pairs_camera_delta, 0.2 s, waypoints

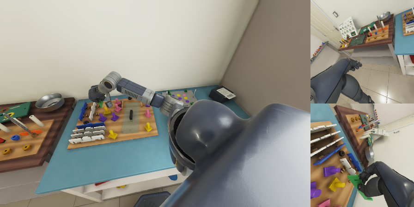R -337 -22 691, -14 28 95, -98 10 -18, 0, tips 15 40 124, 24 54 125, 7 55 125, -10 42 56, -22 41 51. L -496 363 82, 0 72 70, 79 43 -44, 96, tips 15 12 123, 21 -106 124, 4 -106 125, -13 -107 122, -28 -104 102. Base. Head -52 44. Camera 602, 0 -72 -70

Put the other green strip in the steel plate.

R: position x=+53 y=-7 z=+9 rotation rx=-0.2 ry=+0.2 rz=-0.2 thumb thumb_x=+2 thumb_y=+17 thumb_z=-7 index index_x=-2 index_y=-8 index_z=-3 middle middle_x=-2 middle_y=-9 middle_z=-4 ring ring_x=+0 ring_y=+0 ring_z=+0 little little_x=+0 little_y=+0 little_z=+0 | L: position x=+0 y=+0 z=+0 rotation rx=+0.0 ry=-0.1 rz=+0.0 | base forward=+0 left=+0 turn_left=+0.0
